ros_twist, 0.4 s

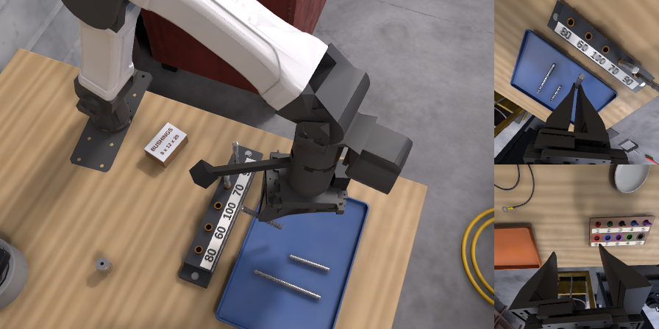R 399 -294 118, -6 1 -100, -8 100 1, 75. L 356 180 70, -3 -22 -98, -30 93 -20, 7. Camera 400 -49 723, -12 41 -90, 96 28 0

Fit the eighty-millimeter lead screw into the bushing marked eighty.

right_twist: {linear: {x: 0.000, y: 0.000, z: 0.000}, angular: {x: 0.00, y: 0.00, z: 0.00}}
right_gripper: {position: 0.075}
left_twist: {linear: {x: -0.066, y: -0.056, z: 0.026}, angular: {x: -0.22, y: 0.56, z: 0.22}}
left_gripper: {position: 0.000}
